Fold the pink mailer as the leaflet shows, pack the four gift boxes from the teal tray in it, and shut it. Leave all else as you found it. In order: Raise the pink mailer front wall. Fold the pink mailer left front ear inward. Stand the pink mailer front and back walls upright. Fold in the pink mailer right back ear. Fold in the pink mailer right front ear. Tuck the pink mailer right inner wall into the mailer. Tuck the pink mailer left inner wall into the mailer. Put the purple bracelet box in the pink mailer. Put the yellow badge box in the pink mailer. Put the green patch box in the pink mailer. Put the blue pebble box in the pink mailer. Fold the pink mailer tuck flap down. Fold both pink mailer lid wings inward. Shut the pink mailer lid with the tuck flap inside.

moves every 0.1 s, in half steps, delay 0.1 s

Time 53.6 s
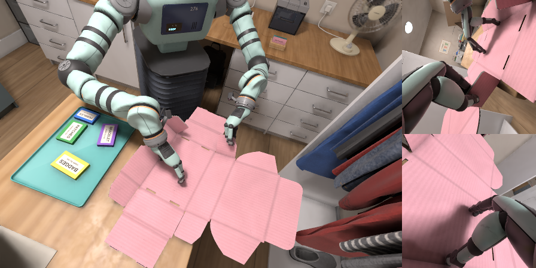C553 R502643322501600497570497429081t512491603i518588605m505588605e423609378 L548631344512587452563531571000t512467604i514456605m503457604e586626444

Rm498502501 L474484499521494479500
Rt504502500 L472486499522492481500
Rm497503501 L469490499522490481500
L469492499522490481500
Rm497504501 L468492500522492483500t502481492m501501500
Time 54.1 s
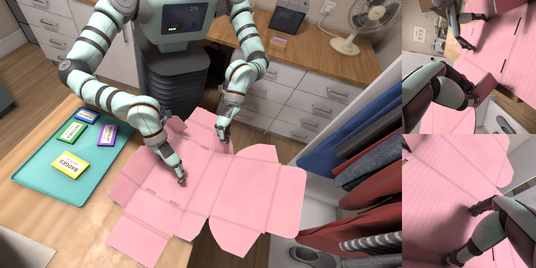C553 R502643322501600497570497429081t513492603i518588605m504588606e423609378 L542628344532590471561504579000t513468604i518457605m503458603e579615434

L465498499521488484500
L461502499519482485500
Rm497505500 L457506501519480485500
L457510501520480487500
L463516503515482489500
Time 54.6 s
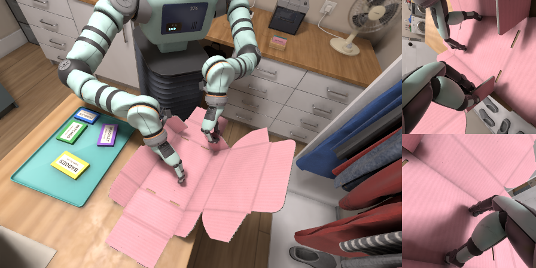C553 R502643322501600497570497429081t513493602i518588605m504588606e423609378 L534628345548587493547481586000t512468604i518457605m504457604e565605426

Rm497505500 L470520503509482495500
L472522504505484497500
Rm497505500 L474524503505486497500
L482518501504490500500e480492497
Le495494498
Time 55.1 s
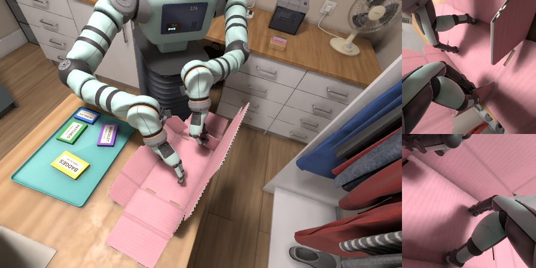C553 R502643322501600498570497429081t513493602i518588605m504589605e423609378 L526633346552585507532473591000t512468604i518457605m504457604e552601423

Rm497505500
Lt503481492i498515493m499501500
Rm497506500
hold
hold
hold
hold
Rm497505500
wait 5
Li499516492m501500501
hold
Rm497504500
hold
Rt501501500 Lm500502499
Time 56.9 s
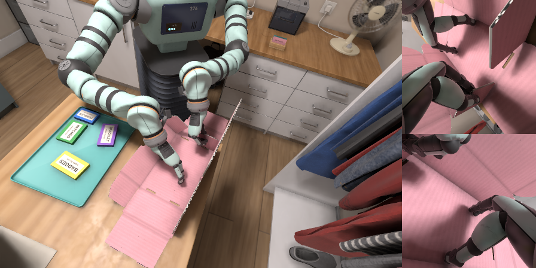C553 R502643322501600498570498429081t513493602i518588605m503590605e423609378 L526633346552585507532473591000t512468604i517457605m504456605e552601423

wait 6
Rm497503500
R497514499t500508504i500497501m499499501 Lt504477490i499518491m500502499
R496478500t499515503i500491501m500492501 Lt505471484i498522487m500505497
R493438504501500502500t499516501i500488500m500487500 L500502500500500500500t505470483i498523486
R487416510491496491500t499509499 Lt505469483i498524486m500505498
R478418519481490483500t500505499i500496498m500490499e453490515
R468430525476488481500i500494499m500488500
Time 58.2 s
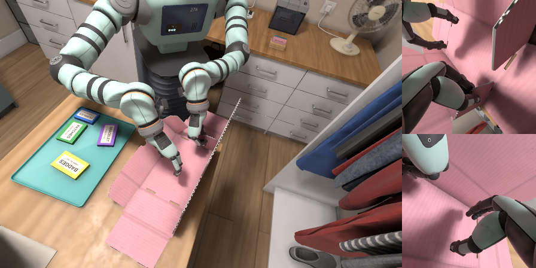C553 R499630322505600494572492431055t513508605i518575606m503578605e420604378 L526633345552585507532473591000t513468604i518458605m504458604e552601423

R458442528476488481500t500504500i500493500m500488500 Lt504469483
R447460532478488480500t500504500m500495500
R439480539478488480500i500495500m500496500
R437502542476488481500t500506500i500496500
R439524543476488481500t501518496i500487498m501493498
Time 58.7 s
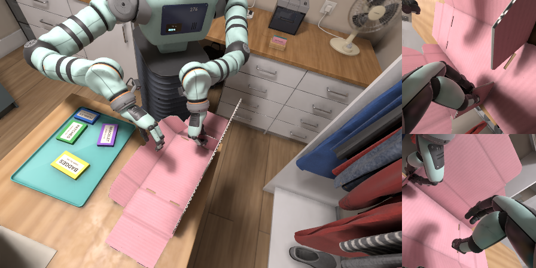C553 R486618330525593473574464444041t513513605i518567605m503566605e398603389 L526633345552585507532473591000t513468604i517458605m504458605e552601423

R446540539476488481500t500502500i500498500m500499500
R456550532478490480500i500499500m500498500
R484552512486494487500t499493501
R510550490t500500501i500498500e520548503
R523548480t500503500i500499500 L502502503
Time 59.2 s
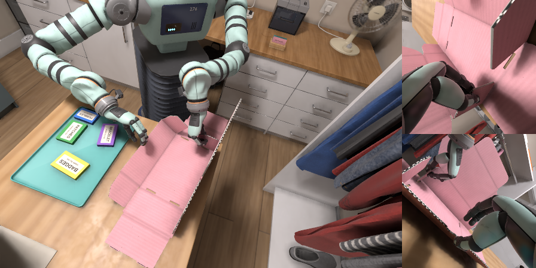C553 R477630336541582460572444459032t513517604i518562605m503562605e384611408 L526633346552585507532473591000t513468604i517458605m504458605e552601423

R523542480t501512498i500493499m500497500
R513522490t500501499i500501500m500500501
R504506500t500507499i500496500m500498500
Rt499495501i500502501m500499500
Rt500498501i500499501m500497500
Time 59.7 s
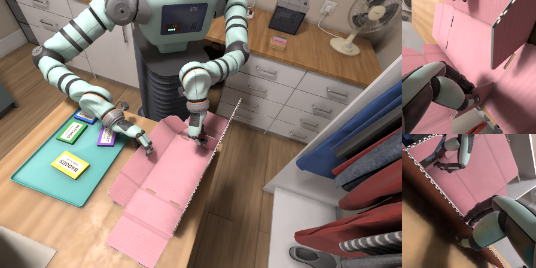C553 R480638333541582460572444459022t513524604i518558605m503561605e389619406 L526633346552585507532473591000t513468604i517458605m504458605e552601423

R501496502t500502501i500496500m500495500
Rt500504500i500494500
Rt500505500i500494500m500495500
Rt500504500i500495500m500495500
Rt500504500i500494500m500495500
Rt500504500i500494500m500495500
